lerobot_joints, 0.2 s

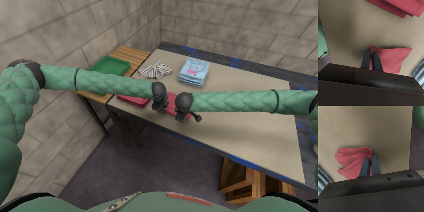R joints 64 45 -96 125 46 -87 23, 583 -140 843, 25 -12 -96, -85 46 -28, 8. L joints 75 31 -104 114 54 -68 -26, 649 -20 845, 24 -13 -96, 85 -46 27, 8. Torso joints 768. Base. Head 0 52. Camera 137 -1 1520, 62 0 -79, 0 -100 0
{"right_j1.pos": 64.4, "right_j2.pos": 45.0, "right_j3.pos": -95.8, "right_j4.pos": 125.5, "right_j5.pos": 45.6, "right_j6.pos": -87.4, "right_j7.pos": 23.4, "right_grip.pos": 7, "left_j1.pos": 75.2, "left_j2.pos": 30.5, "left_j3.pos": -104.4, "left_j4.pos": 113.7, "left_j5.pos": 54.1, "left_j6.pos": -67.9, "left_j7.pos": -26.5, "left_grip.pos": 8, "t1.pos": 768.2, "forward.pos": 0.0, "left.pos": 0.0, "turn_left.pos": 0.0, "pan.pos": 0.0, "tilt.pos": 51.5}

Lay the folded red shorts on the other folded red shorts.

{"right_j1.pos": 64.7, "right_j2.pos": 45.1, "right_j3.pos": -95.7, "right_j4.pos": 125.6, "right_j5.pos": 46.1, "right_j6.pos": -87.8, "right_j7.pos": 23.3, "right_grip.pos": 5, "left_j1.pos": 76.0, "left_j2.pos": 30.3, "left_j3.pos": -105.0, "left_j4.pos": 113.7, "left_j5.pos": 54.5, "left_j6.pos": -67.6, "left_j7.pos": -26.2, "left_grip.pos": 6, "t1.pos": 768.0, "forward.pos": -0.2, "left.pos": 0.0, "turn_left.pos": 0.0, "pan.pos": -0.1, "tilt.pos": 51.5}
